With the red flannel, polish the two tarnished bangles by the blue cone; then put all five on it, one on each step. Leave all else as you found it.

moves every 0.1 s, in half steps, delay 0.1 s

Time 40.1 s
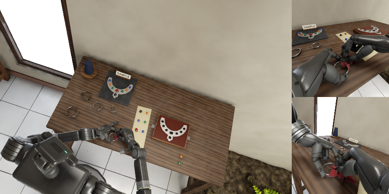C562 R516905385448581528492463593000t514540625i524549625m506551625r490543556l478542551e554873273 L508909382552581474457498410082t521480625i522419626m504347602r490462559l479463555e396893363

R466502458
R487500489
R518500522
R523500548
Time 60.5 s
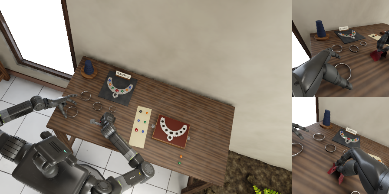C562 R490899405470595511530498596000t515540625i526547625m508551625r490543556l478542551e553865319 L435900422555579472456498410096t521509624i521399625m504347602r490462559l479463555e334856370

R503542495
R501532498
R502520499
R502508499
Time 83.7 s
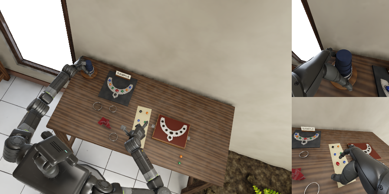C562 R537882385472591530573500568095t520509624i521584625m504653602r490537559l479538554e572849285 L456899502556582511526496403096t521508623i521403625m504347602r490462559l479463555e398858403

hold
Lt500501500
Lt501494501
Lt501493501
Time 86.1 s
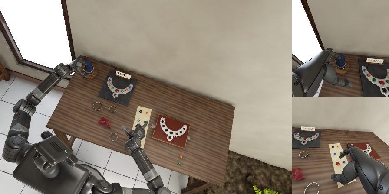C562 R537882385472591530573501568095t520509624i521584625m504653602r490537559l479538554e572849285 L456869477554584505513497401096t524503624i521404625m504347602r490462559l479463555e380859401

L548500394501518504500e494520485
L548512396499518504500e500524484
L547526398499518504500
L543546405499518504500
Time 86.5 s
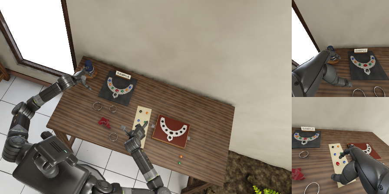C562 R537882385472591530573500568095t520509624i521584625m504653602r490537559l479538554e572849285 L466870456552585499501498400096t524503624i521404625m504347602r490462559l479463555e378863397

L536566418499518504500
L531582431501516502500
L525590448501514502500
L520592459501512502500
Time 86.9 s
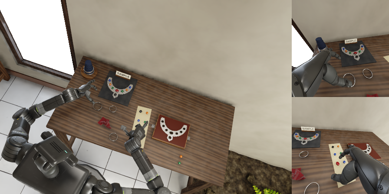C562 R537882385472591530573500568095t520509624i521584625m504653602r490537559l479538554e572849285 L473884439549587493489498401096t524503624i521404625m504347602r490462559l479463555e378870391

L514580475
L509560487500504500500e497516482
L505536495
L499514498
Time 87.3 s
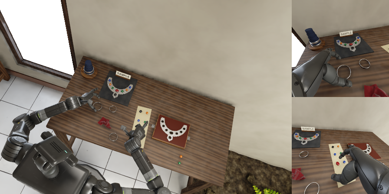C562 R537882385472591530573500568095t520509624i521584625m504653602r490537559l479538554e572849285 L476899435548587491485498401096t524503624i521404625m504347602r490462559l479463555e378876385

hold
hold
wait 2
L498512501
L499526502
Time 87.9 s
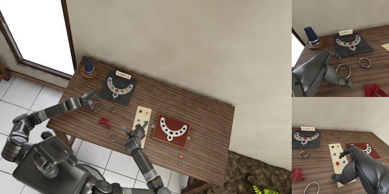C562 R537882385472591530573500568095t520509624i521584625m504653602r490537559l479538554e572849285 L476900435548587491485498401096t524503624i521404625m504347602r490462559l479463555e378877385

L498532501
L500526500
L500524500
L500522500
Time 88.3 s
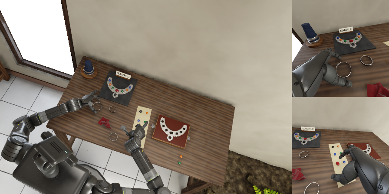C562 R537882385472591530573500568095t520509624i521584625m504653602r490537559l479538554e572849285 L476907435548587491485498401096t524503624i521404625m504347602r490462559l479463555e378878383

L498514501
hold
hold
Lt500498500i500507500
Lt499485501i500518501
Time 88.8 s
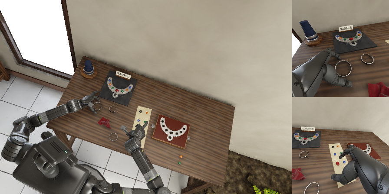C562 R537882385472591530573500568095t520509624i521584625m504653602r490537559l479538554e572849285 L476909435548587491485498401096t524503624i521404625m504347602r490462559l479463555e378879382

Lt500483501i500518501
Lt501484500i500517499
Lt503490499i500517498
Lt504486496i500517498
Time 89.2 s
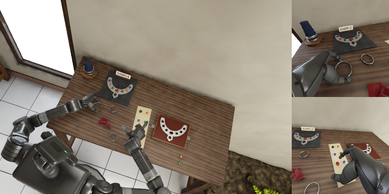C562 R537882385472591530573500568095t520509624i521584625m504653602r490537559l479538554e572849285 L476909435548587491485498401092t524490625i521419626m504347602r490462559l479463555e378879382

Lt505481495i500517497
Lt505476494i499517497
Lt500468492
Lt493465492i499517497
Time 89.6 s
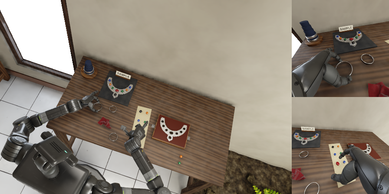C562 R537882385472591530573500568095t520509624i521584625m504653602r490537559l479538554e572849285 L476909435548587491485498401091t531490623i522421626m504347602r490462559l479463555e378879382

Lt490467493i500517497
hold
hold
hold
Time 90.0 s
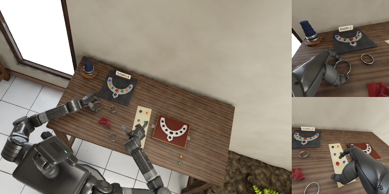C562 R537882385472591530573500568095t520509624i521584625m504653602r490537559l479538554e572849285 L476909435548587491485498401087t522482623i522413625m504347602r490462559l479463555e378879382

hold
hold
hold
hold
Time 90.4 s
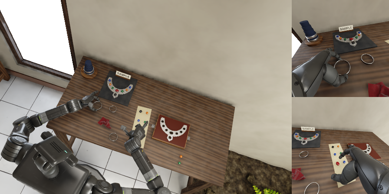C562 R537882385472591530573500568095t520509624i521584625m504653602r490537559l479538554e572849285 L476909435548587491485498401087t520481623i522412625m504347602r490462559l479463555e378879382

hold
hold
L498480501
L499458502
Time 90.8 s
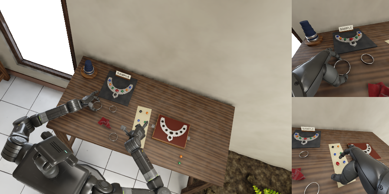C562 R537882385472591530573500568095t520509624i521584625m504653602r490537559l479538554e572849285 L476909435548587491485498401086t520481623i522412625m504347602r490462559l479463555e378879382

L496432509500498500500
L494416514501494502500
L490402525500490500500e511468539
L489398534500488500500e514462542
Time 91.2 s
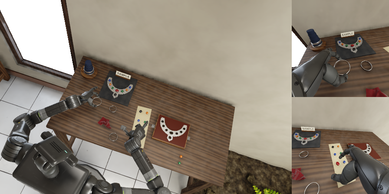C562 R537882385472591530573500568095t520509624i521584625m504653602r490537559l479538554e572849285 L476895438548587492488498401086t520481623i522411625m504347602r490462559l479463555e379876386

L484404546500486500500e515460541
L480412557500486500500
L474430573500484500500
L470448587500484500500
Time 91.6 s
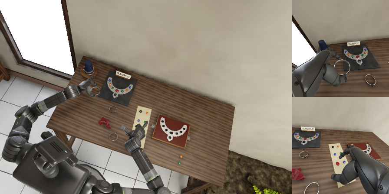C562 R537882385472591530573500568095t520509624i521584625m504653602r490537559l479538554e572849285 L472876448549587497497498400086t520480623i522411625m504347602r490462559l479463555e382868394

L468472596500486500500
L467486600500486500500
L466496603502486499500
L466498603502486499500
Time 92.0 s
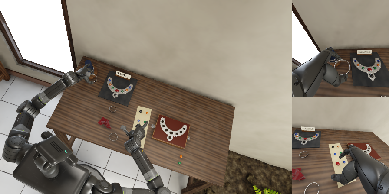C562 R537882385472591530573500568095t520509624i521584625m504653602r490537559l479538554e572849285 L466871468548587501508497400086t520480623i522411625m504347602r490462559l479463555e385861400

L468500602502486499500
L467502600502488499500
L470510593502492501500
L473514582
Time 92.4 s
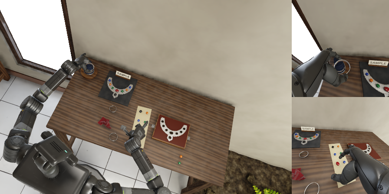C562 R537882385472591530573500568095t520509624i521584625m504653602r490537559l479538554e572849285 L459872490548587506516497401086t520480623i522411625m504347602r490462559l479463555e390855404

L480514562502498499500
L484510542
L493504521
hold
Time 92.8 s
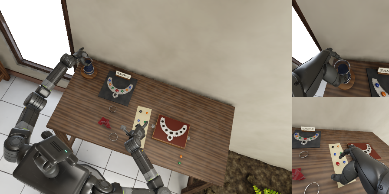C562 R537882385472591530573500568095t520509624i521584625m504653602r490537559l479538554e572849285 L456875501548587506517498401086t520480623i522411625m504347602r490462559l479463555e396849407

hold
hold
hold
L499506496501498496500
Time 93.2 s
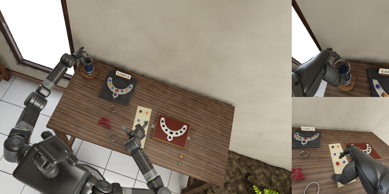C562 R537882385472591530573500568095t520509624i521584625m504653602r490537559l479538554e572849285 L456875502548587507517498401086t520480623i522411625m504347602r490462559l479463555e396848407

L500514494502498491500
L500530494502500491500
L501544496
L499554498501500498500
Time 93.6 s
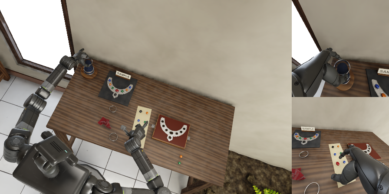C562 R537882385472591530573500568095t520509624i521584625m504653602r490537559l479538554e572849285 L456879501552585508518498402086t520480623i522411625m504347602r490462559l479463555e395851406

L499552498e500514494
L498544499
L498536499
L499530498
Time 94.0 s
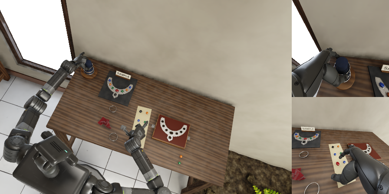C562 R537882385472591530573500568095t520509624i521584625m504653602r490537559l479538554e572849285 L456890501553585508518499402086t520480623i522411625m504347602r490462559l479463555e395855405

L499524498
L498514499
L498504499
hold
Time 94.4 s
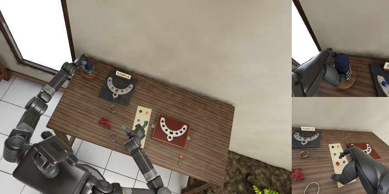C562 R537882385472591530573500568095t520509624i521584625m504653602r490537559l479538554e572849285 L456894501553585508518499402086t520480623i522411625m504347602r490462559l479463555e396856404

hold
hold
Lt504516501i500495500
Lt507521501i500493500
Lt510520500i500492500
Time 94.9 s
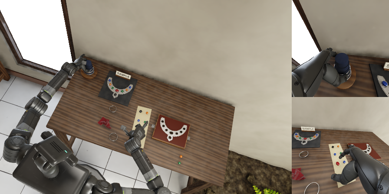C562 R537882385472591530573500568095t520509624i521584625m504653602r490537559l479538554e572849285 L456894501553585509518499402088t521482623i522411625m504347602r490462559l479463555e396856404

Lt502512500i500496500
Lt496502500i499502500
Lt493498501i499504500
hold
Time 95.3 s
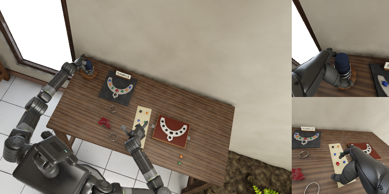C562 R537882385472591530573500568095t520509624i521584625m504653602r490537559l479538554e572849285 L456894501553585508518499402096t526502624i522405625m504347602r490462559l479463555e396856404

hold
Lt499499500
hold
Lt499500500
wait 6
L495478495
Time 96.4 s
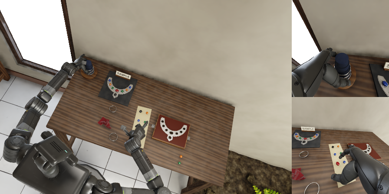C562 R537882385472591530573500568095t520509624i521584625m504653602r490537559l479538554e572849285 L456894501553585508518499402096t521499625i522408625m504347602r490462559l479463555e396856404

L488456495
L471432493
L461420486500502500500
L472414464500506500500
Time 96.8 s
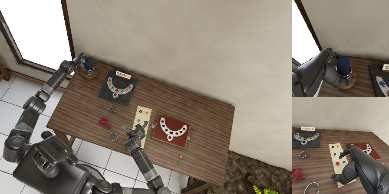C562 R537882385472591530573500568095t520509624i521584625m504653602r490537559l479538554e572849285 L454887500553585508518499402096t521499625i522408625m504347602r490462559l479463555e393855404

L496418439499512502500
L520430422499518502500
L538442411501520502500e472502495
L548456404501522502500
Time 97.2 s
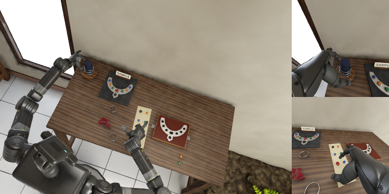C562 R537882385472591530573500568095t520509624i521584625m504653602r490537559l479538554e572849285 L452871490552585505511499401096t521499625i522408625m504347602r490462559l479463555e383855403

L550466401499522504500
L551478399499522504500
L553484398499522502500
L552490396499522502500
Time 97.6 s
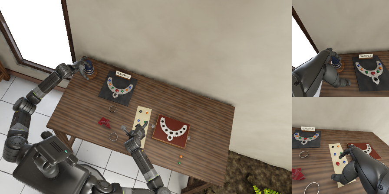C562 R537882385472591530573500568095t520509624i521584625m504653602r490537559l479538554e572849285 L462864471550587498497500400096t521499625i522408625m504347602r490462559l479463555e380857402

L551494397501520502500
L552496396501520502500
L551498399499522502500
L549498399499522502500
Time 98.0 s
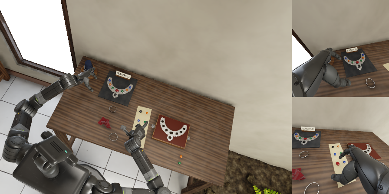C562 R537882385472591530573500568095t520509624i521584625m504653602r490537559l479538554e572849285 L472863449548587492483500402096t521499625i522408625m504347602r490462559l479463555e382860400

L551498399501520502500e524508498
L551498399501520502500
L551502397501522502500
L549510399499522502500
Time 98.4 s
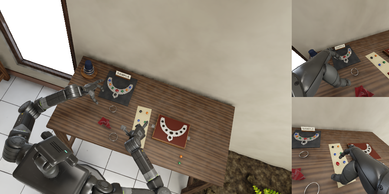C562 R537882385472591530573500568095t520509624i521584625m504653602r490537559l479538554e572849285 L483863429544588485469500405096t521499625i522408625m504347602r490462559l479463555e388863399

L548520402499522504500
L547532406501522504500
L544546409501522502500
L541562416501522502500
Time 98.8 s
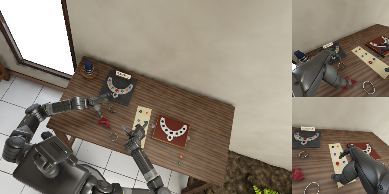C562 R537882385472591530573500568095t520509624i521584625m504653602r490537559l479538554e572849285 L493867409539590479454499411096t521499625i522408625m504347602r490462559l479463555e396866397

L537572423501520502500
L533578431501520502500
L530582436501518502500e508530469
L525584448501516502500e503528472
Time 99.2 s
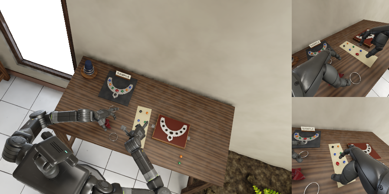C562 R537882385472591530573500568095t520509624i521584625m504653602r490537559l479538554e572849285 L502881392534590474442499419096t521499625i522408625m504347602r490462559l479463555e400874391

L520580459501512502500e500526471
L512564474e498522476
L506544486
L501524498499500498500
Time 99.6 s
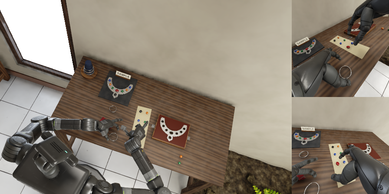C562 R537882385472591530573500568095t520509624i521584625m504653602r490537559l479538554e572849285 L506897383530591471435498424096t521499625i522408625m504347602r490462559l479463555e400879385

hold
hold
hold
hold
hold
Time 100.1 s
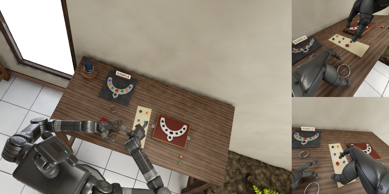C562 R537882385472591530573500568095t520509624i521584625m504653602r490537559l479538554e572849285 L507900383531591471435498424096t521499625i522408625m504347602r490462559l479463555e400880384

L496498501
hold
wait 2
L498510501
L497524503
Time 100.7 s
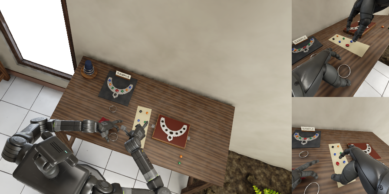C562 R537882385472591530573500568095t520509624i521584625m504653602r490537559l479538554e572849285 L507901383531591471435498424096t521499625i522408625m504347602r490462559l479463555e399880384

L497530503
L498526501500502500500
L498524501
L498520501500500500500
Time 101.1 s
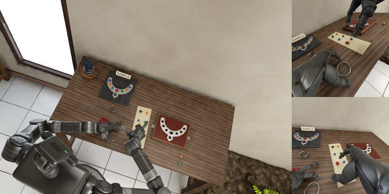C562 R537882385472591530573500568095t520509624i521584625m504653602r490537559l479538554e572849285 L506906383530591471434498425096t521499625i522408625m504347602r490462559l479463555e398881382

L498512501
hold
hold
hold
Lt500479500i499515500
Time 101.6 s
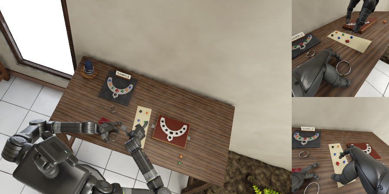C562 R537882385472591530573500568095t520509624i521584625m504653602r490537559l479538554e572849285 L506909383530591471434498425096t521499625i522408625m504347602r490462559l479463555e397882381

Li500517500
Li500516500
Lt500492499i500514499
Lt500488499i500515499
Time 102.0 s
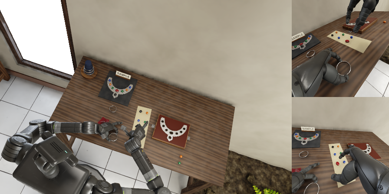C562 R537882385472591530573500568095t520509624i521584625m504653602r490537559l479538554e572849285 L506909383530591471434498425086t520484625i522420626m504347602r490462559l479463555e397882381

Lt500482497i500515498
Lt500476496
Lt501471493i499514498
Lt502468491
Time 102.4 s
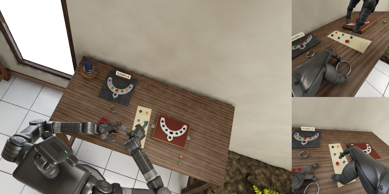C562 R537882385472591530573500568095t520509624i521584625m504653602r490537559l479538554e572849285 L506909383530591471434498425084t519482625i523420626m504347602r490462559l479463555e397882381

Lt503470493
hold
hold
hold
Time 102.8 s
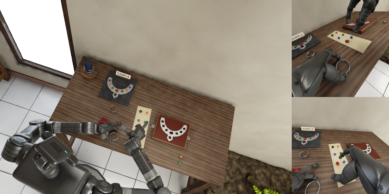C562 R537882385472591530573500568095t520509624i521584625m504653602r490537559l479538554e572849285 L506909383531591471434498425081t520476625i522414626m504347602r490462559l479463555e397882381

L498478501
L496458507500498500500
L486442533500492500500
L471444562500486500500
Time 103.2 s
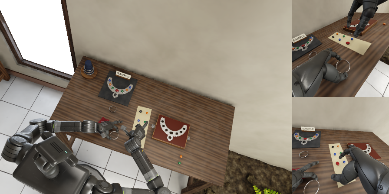C562 R537882385472591530573500568095t520509624i521584625m504653602r490537559l479538554e572849285 L506904385531591471435498424080t520475625i522413626m504347602r490462559l479463555e398881382

L459452584500480500500e474474532
L454464598500476500500e467474530
L453468602500474500500e468474525
L454470604500474500500
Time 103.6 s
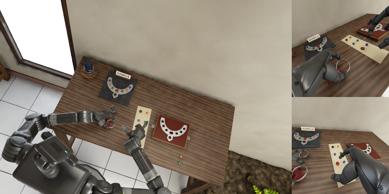C562 R537882385472591530573500568095t520509624i521584625m504653602r490537559l479538554e572849285 L498895402535591476447498415080t520475625i522413626m504347602r490462559l479463555e393876388

L454470604500476500500
L452470604500476500500
L452468604502474499500
L453470602502474499500
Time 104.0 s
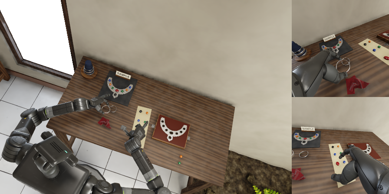C562 R537882385472591530573500568095t520509624i521584625m504653602r490537559l479538554e572849285 L489889424538591482463497407080t520475625i522413626m504347602r490462559l479463555e388871392

R498498499 L454468604502474499500
L453470602500474500500
L453468602500474500500e494468524
L453470602500474500500
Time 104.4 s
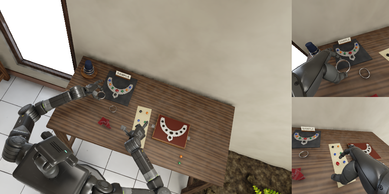C562 R537882385472591530573500568095t520509624i521584625m504653602r490537559l479538554e572849285 L480883445541591490480498402080t520475625i522413626m504347602r490462559l479463555e386866396

L453468602502474499500
L453468602502474499500
L453468602502474499500
L455468601500476500500
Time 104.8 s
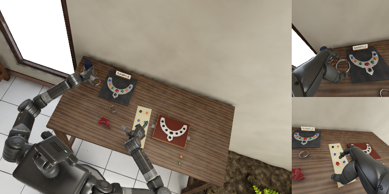C562 R537882385472591530573500568095t520509624i521584625m504653602r490537559l479538554e572849285 L470877467542591497498498400080t520475625i522413626m504347602r490462559l479463555e386860401

L455472601500476500500
L455476601502478501500
L456490597502482501500
L460500588502488499500
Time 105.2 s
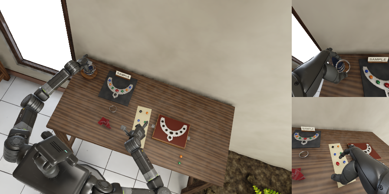C562 R537882385472591530573500568095t520509624i521584625m504653602r490537559l479538554e572849285 L462873488542591504514498401080t520475625i522413626m504347602r490462559l479463555e391852406

L467508567
L477508546
L489504522
L495500505
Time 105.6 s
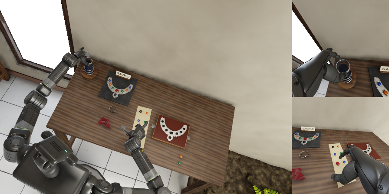C562 R537882385472591530573500568095t520509624i521584625m504653602r490537559l479538554e572849285 L456874501542591505518498402080t520475625i522413626m504347602r490462559l479463555e397846408

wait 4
L499498498
hold
L501498496
hold
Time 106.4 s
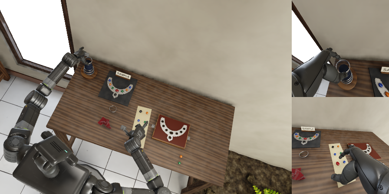C562 R537882385472591530573500568095t520509624i521584625m504653602r490537559l479538554e572849285 L456875501542591506518498402080t520475625i522413626m504347602r490462559l479463555e397846409

hold
hold
L497506497498500501500
L496518495
